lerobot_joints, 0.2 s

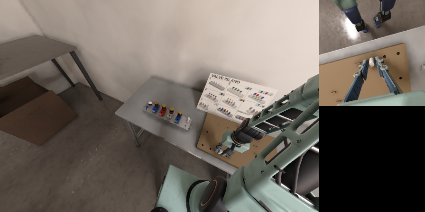R joints 19 26 2 140 -4 14 -8, 322 -91 34, 0 0 -100, 9 100 0, 28. Torso joints 436. Base. Head 24 50. Camera -10 166 694, 59 26 -77, 40 -92 0
{"j1.pos": 18.8, "j2.pos": 25.9, "j3.pos": 1.7, "j4.pos": 140.1, "j5.pos": -3.9, "j6.pos": 13.9, "j7.pos": -8.4, "grip.pos": 20, "t1.pos": 435.7, "forward.pos": 0.0, "left.pos": 0.0, "turn_left.pos": 0.0, "pan.pos": 23.7, "tilt.pos": 50.1}

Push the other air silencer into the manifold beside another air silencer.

{"j1.pos": 18.7, "j2.pos": 26.0, "j3.pos": 1.7, "j4.pos": 140.1, "j5.pos": -3.9, "j6.pos": 13.9, "j7.pos": -8.4, "grip.pos": 6, "t1.pos": 435.7, "forward.pos": -0.1, "left.pos": -0.2, "turn_left.pos": 0.0, "pan.pos": 23.7, "tilt.pos": 50.1}
